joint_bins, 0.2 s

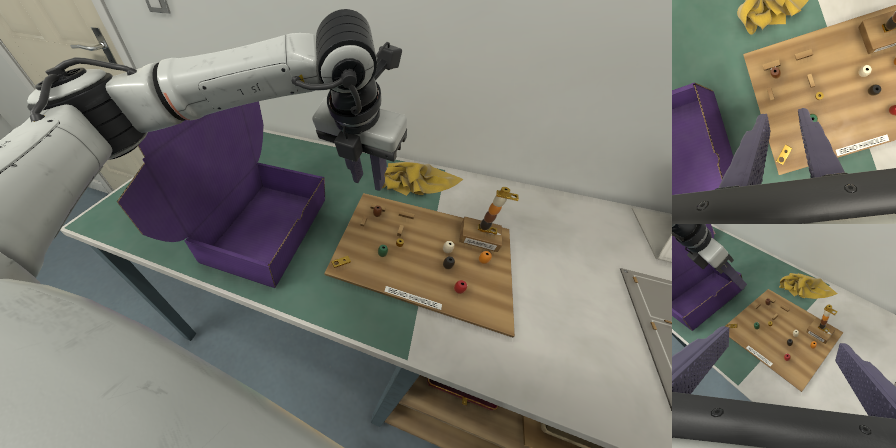R joints 72 61 -21 133 -82 90 35, 396 -168 428, 57 52 -64, 61 -78 -9, 128. L joints 87 42 -77 104 -109 88 57, 552 175 220, 40 -3 -92, -6 -100 0, 35. Torso joints 384. Base. Head 27 47. Camera 141 36 553, 61 31 -73, 45 -89 0

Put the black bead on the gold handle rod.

128 128 128 128 128 128 128 255 120 107 121 117 114 121 137 70 128 128 128 128 128 128
